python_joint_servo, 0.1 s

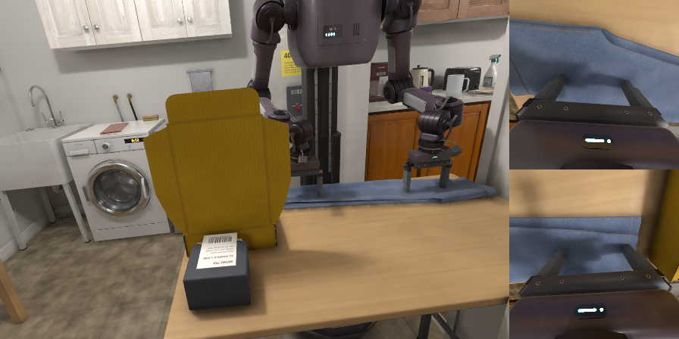R joints -25 10 -4 108 -41 -80 51, 291 -191 23, -1 -1 -100, -6 -100 1, 110. L joints -13 10 0 98 -63 -79 64, 336 203 21, -1 0 -100, -2 -100 0, 110. Torso joints 882. Base. Camera 1115 -391 436, -93 7 -35, 10 99 -8
right.servo_j([-0.435, 0.167, -0.063, 1.878, -0.723, -1.392, 0.899])
right.gripper.move(0.110)
left.servo_j([-0.225, 0.169, -0.006, 1.707, -1.103, -1.383, 1.123])
left.gripper.move(0.110)
torso.move(0.882)
base.move(0.000, 0.000, 0.000)

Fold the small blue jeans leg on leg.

right.servo_j([-0.440, 0.177, -0.067, 1.876, -0.713, -1.369, 0.905])
left.servo_j([-0.226, 0.177, -0.013, 1.704, -1.094, -1.375, 1.123])
